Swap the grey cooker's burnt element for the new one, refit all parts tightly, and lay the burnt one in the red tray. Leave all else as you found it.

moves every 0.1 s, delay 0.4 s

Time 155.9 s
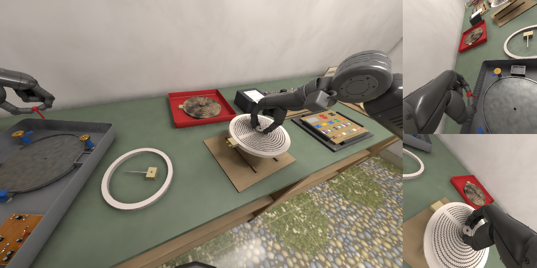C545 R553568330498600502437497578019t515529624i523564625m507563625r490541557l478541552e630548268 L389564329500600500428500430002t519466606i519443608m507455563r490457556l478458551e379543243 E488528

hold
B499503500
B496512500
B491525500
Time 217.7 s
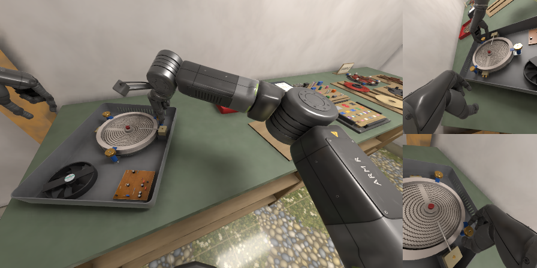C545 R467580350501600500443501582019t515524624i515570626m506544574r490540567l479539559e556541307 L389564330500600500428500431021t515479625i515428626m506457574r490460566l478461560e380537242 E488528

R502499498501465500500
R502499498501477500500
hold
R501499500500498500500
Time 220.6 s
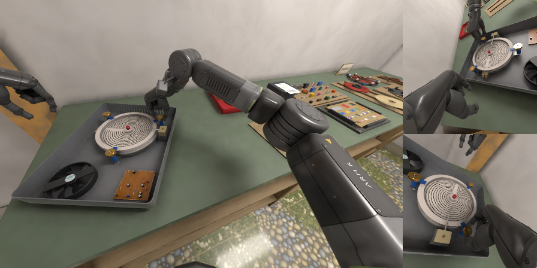C545 R467580351501600500407501537009t514530624i516562626m506544567r490540560l479540554e558547307 L389564330500600501428500431021t515479625i515428626m506457574r490460566l478461560e380537242 E488528

R501498499500541500500
R501498499500541500500m500501499r499502499l500501499e469489495
R501499499501541500500
R501498499501541500500
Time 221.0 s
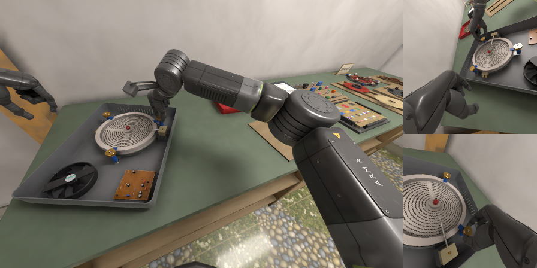C545 R467580351501600500441500581009t514530624i516562626m506544564r490541557l479541552e557541307 L389564330500600500428500431021t515479625i515428626m506457574r490460566l478461560e380537242 E488528

R501498499500542500500
R501499499500541500500t505517495e456499486
R501499499500532500500
R501498499500517500500
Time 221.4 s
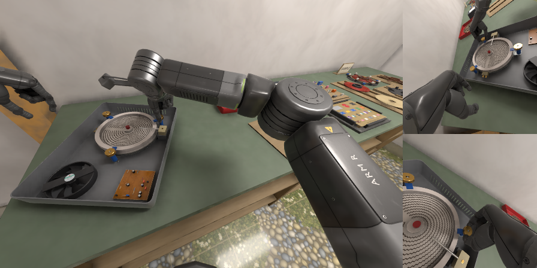C545 R468579351500600500494500600009t514529624i516562625m506545562r490543556l478542551e547535305 L389564330500600500428500431021t515479625i515428626m506457574r490460566l478461560e380536242 E488528

hold
Rt508517495i501484494
hold
Rt509518495
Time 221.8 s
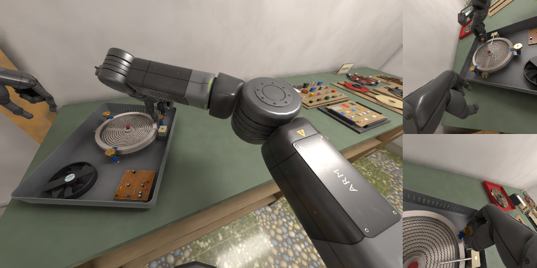C545 R468579351500600500546500589009t512529624i517562625m506545562r490543556l478542551e531535300 L389564330500600501428500431021t515479625i515428626m506457574r490460566l478461560e380537242 E488528

hold
R502498498
hold
hold
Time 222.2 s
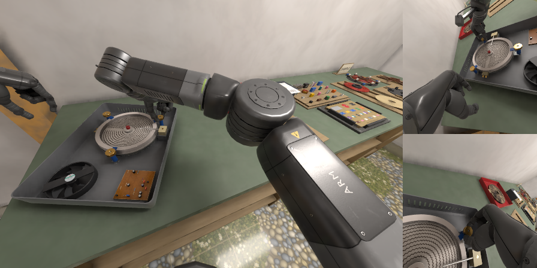C545 R468579351500600500550500587009t512529624i516562625m506545562r490543556l478542551e530535300 L389564330500600500428500431021t515479625i515428626m506457574r490460566l478461560e380537242 E488528

Rt507513496i502488496
Rt502504499i500496499
Rt500499500i500501500
Rt500499500
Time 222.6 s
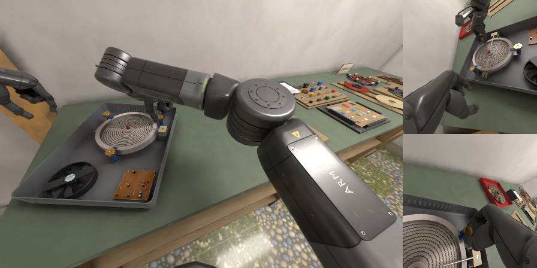C545 R468579351500600500550500587009t514529624i515562625m506545562r490543556l478542551e530535300 L389564330500600500428500431021t515479625i515428626m506457574r490460566l478461560e380537242 E488528

Rt500498500i500501500
Rt501498500i500502500
Rt501495500i500506500m500500502r500499501l500499501
Rt501495500i500508499m500497504r500499502
Ri500505500m500498507r500498506l501498505
Rt501498500m500498508r500499504l501499504
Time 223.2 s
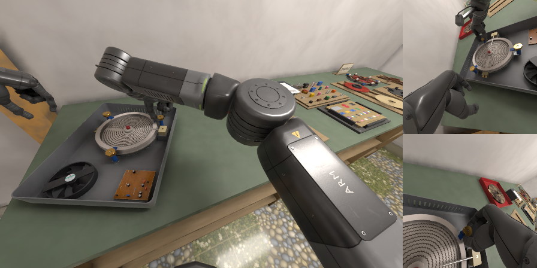C545 R468579351500600500550500587013t513527624i515565626m506545562r490543556l478542551e530535300 L389564330500600500428500430021t515479625i515428626m506457574r490460566l478461560e380537242 E488528

R501496498m500500506r500499507l501499506
R500482495500498500500m500501505
R497469487500495500500m500500502r500499504l500499503
R490472467501489500500m500501502
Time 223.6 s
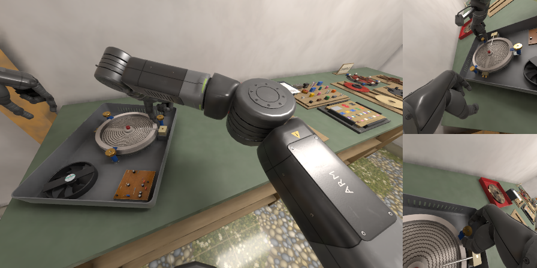C545 R468579351500600500550500587020t514522624i515572625m506543568r490541560l478540554e530535300 L389564330500600500428500431021t515479625i515428626m506457574r490460566l478461560e380537242 E488528

R482486447500482500500r500500501l500500501e509487499
R478495437500477500500e507485498
R477498434500475500500e503482495
R478500434499476500500e499488495
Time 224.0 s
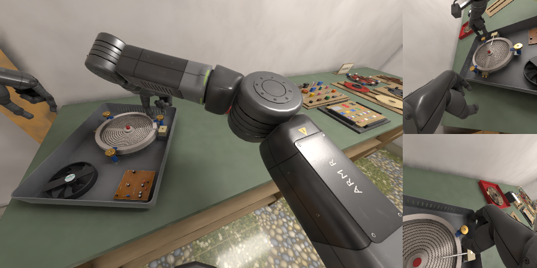C545 R467572347500600500546500589021t515522624i515572626m507543574r490540565l478539559e530532299 L389564330500600500428500431021t515479625i515428626m506457574r490460566l478461560e380537242 E488528

R477499433499476500500e492487492
R477499434499476500500e488485490
R476499433499475500500e485487488
R477500435499476500500e484492489 L501498499500500500500
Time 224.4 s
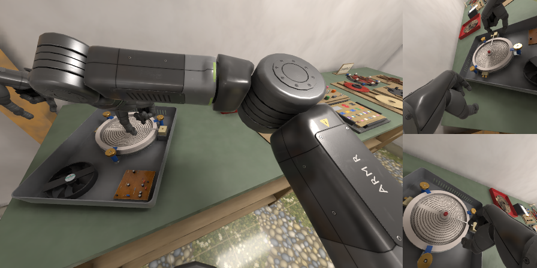C545 R458570323500600501516499599021t515522624i515572626m507544574r490540566l478539559e533526299 L389564330500600500428500431021t515479625i515428626m506457574r490460566l478461560e380537242 E488528

R478501437500477501500e482486484
R484507451500482501500e485490487
R489511467499487500500e488497492
R495509483e492504498
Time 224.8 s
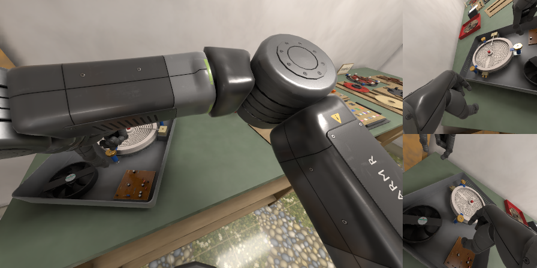C545 R449570299501600501486500599021t515522624i515572626m507544574r490540566l478539559e530520295 L389564330500600500428500431021t515479625i515428626m506457574r490460566l478461560e380537242 E488528

R499504494
hold
hold
hold
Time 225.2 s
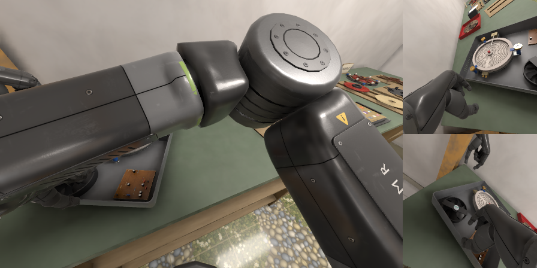C545 R442573278501600500460500592021t515522624i515572626m507544574r490540566l478539559e524516290 L389564330500600500428500431021t515479625i515428626m506457574r490460566l478461560e380537242 E488528

hold
R501509499
R502518501
R502519508
R502512517
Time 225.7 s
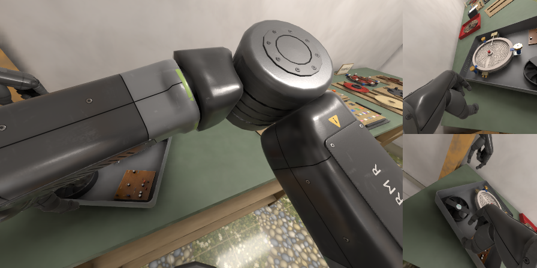C544 R441574278500600500460500591021t515522624i515572626m507544574r490540566l478539559e523517290 L389564330500600500428500431021t515479625i515428626m506457574r490460566l478461560e380537242 E488528

R501506525
R502501530e510513511
R503500536501500500500t497509500e511518513
R503501539t495517499
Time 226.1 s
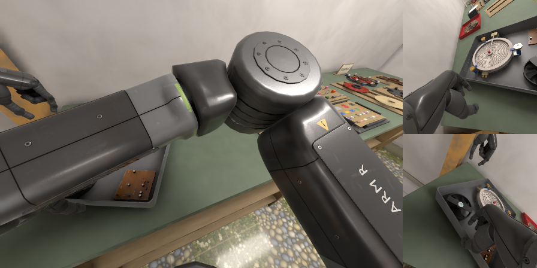C544 R442580279501600500460501591021t515522624i515572626m507544574r490540566l478539559e523520291 L389564330500600500428500431021t515479625i515428626m506457574r490460566l478461560e380537242 E488528

R503500537t494520499
R503500534t493523498
R502500523t494523498
R502500512t494523497
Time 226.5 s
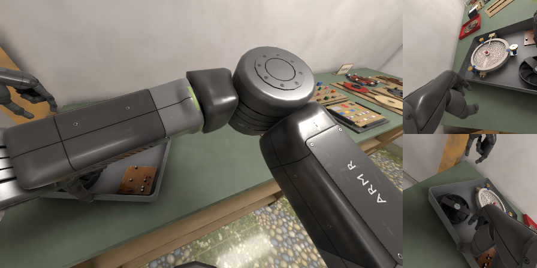C544 R442581290500600499459501591035t519508625i515572626m507544574r490540566l478539559e526524296 L389564330500600500428500430021t515479625i515428626m506457574r490460566l478461560e380537243 E488528

Rt496520496
hold
hold
hold
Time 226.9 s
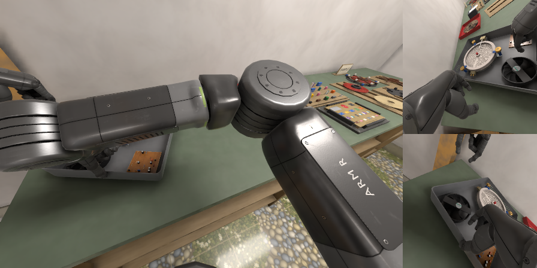C544 R442582301501600499459501591026t516517625i515572626m507544574r490540566l478539559e529528298 L389564331500600500428500431021t515479625i515428626m506457574r490460566l478461560e380537243 E488528

R501497499
R501493495
R502479495t499510498
R506465499501499501500t500506498
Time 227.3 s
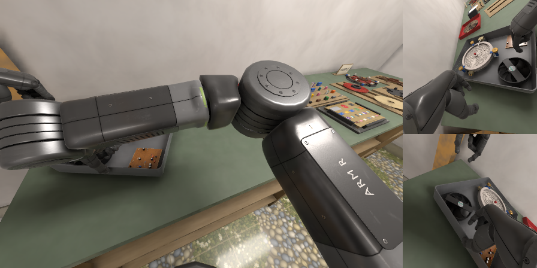C544 R442582301501600499459501591019t514524624i515572626m507544574r490540566l478539559e529528298 L389564330500600500428500431021t515479625i515428626m506457574r490460566l478461560e380537243 E488528

R521460506501497501500t500503499e522483502
R539467510500495500500t502491502e541486508
R554475516500493500500t502488503e557493512
R560480518500491500500t502490502e564499511
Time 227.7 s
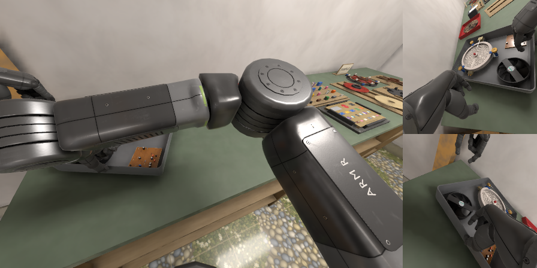C544 R442579300501600500459501591012t513530623i515572626m507544574r490540566l478539559e529526297 L389564330500600500428500431021t515479625i515428626m506457574r490460566l478461560e380537242 E488528

R562484518499491500500e567503507
R561485517499491500500e566506502 L501499499
R560485517500492499500t500499500
R562485518500492499500
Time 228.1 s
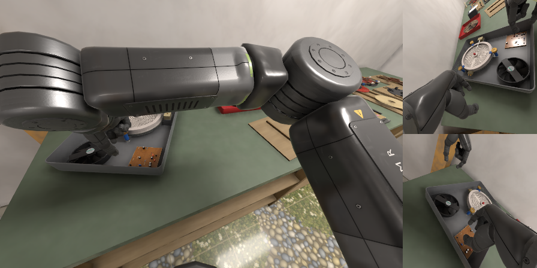C545 R455566304500600501454499589016t514527624i515572626m507544574r490540566l478539559e545520300 L389564330500600500428500431021t515479625i515428626m506457574r490460566l478461560e380537242 E488528

R561484519500491500500
R562485519500491500500e559515484
R561485518500491500500e553513480
R560485518500492499500e547514479
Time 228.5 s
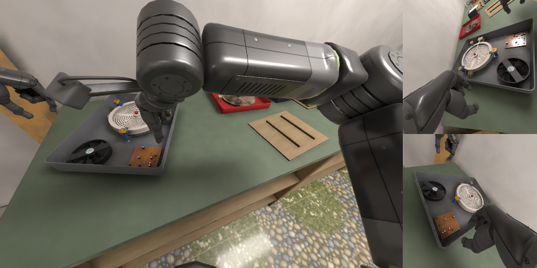C545 R479560311500600500443500582020t515522624i515572626m507544574r490540566l478539559e572522301 L389564330500600500428500431021t515479625i515428626m506457574r490460566l478461560e380537242 E488528

R554487516500493500500e538512480
R543490513500494500500
R525493507500496500500
R509496502
